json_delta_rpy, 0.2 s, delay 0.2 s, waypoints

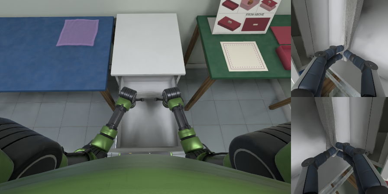R 496 -136 698, 66 2 -75, 75 0 66, 0, tips 0 -17 142, 12 -2 146, -12 -3 144. L 493 95 698, 66 2 -75, -75 0 -66, 0, tips 0 18 143, 12 2 146, -12 2 145. Base. Head 0 66. Camera 92 0 1577, 40 0 -91, 0 -100 0

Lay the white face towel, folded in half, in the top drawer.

{"right": {"position": {"x": -10.4, "y": -0.8, "z": -7.8}, "rotation": {"roll": 0.0, "pitch": -0.5, "yaw": 0.1}, "thumb": {"thumb_x": 0.0, "thumb_y": 20.2, "thumb_z": -9.8}, "index": {"index_x": 0.0, "index_y": -19.5, "index_z": -11.9}, "middle": {"middle_x": 0.0, "middle_y": -17.4, "middle_z": -10.6}}, "left": {"position": {"x": -10.6, "y": 0.3, "z": -7.8}, "rotation": {"roll": 0.0, "pitch": 0.6, "yaw": 0.0}, "thumb": {"thumb_x": 0.0, "thumb_y": -21.8, "thumb_z": -9.9}, "index": {"index_x": 0.0, "index_y": 19.5, "index_z": -11.9}, "middle": {"middle_x": 0.0, "middle_y": 17.8, "middle_z": -11.1}}, "base": {"forward": 0.0, "left": -0.4, "turn_left": 0.0}, "head": {"pan": -0.1, "tilt": 0.0}}
